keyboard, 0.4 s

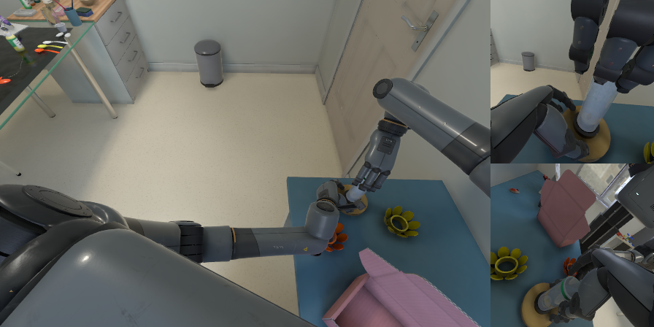R 352 545 336, -1 100 1, -45 0 -89, 52, tips 17 13 124, 27 81 125, 6 81 125, -16 81 121. L 325 673 335, 72 69 9, 18 -7 -98, 43, tips 18 -5 124, 27 -84 125, 6 -45 67, -13 -42 59. Base. Head 25 55. Camera 701, 0 82 57, 100 0 0

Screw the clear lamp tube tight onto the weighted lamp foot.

R> f2 w1 q19 L> x15
